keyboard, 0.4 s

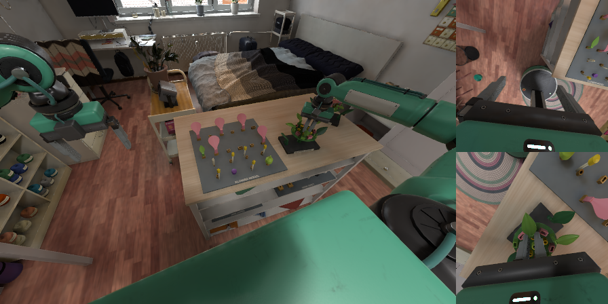R 371 468 533, -1 100 -1, -91 0 42, 11. L -330 306 265, 0 100 0, 93 0 36, 110. Base. Camera 1449, 1 76 65, 100 -1 0

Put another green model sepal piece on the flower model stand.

R> f6 w1 x3
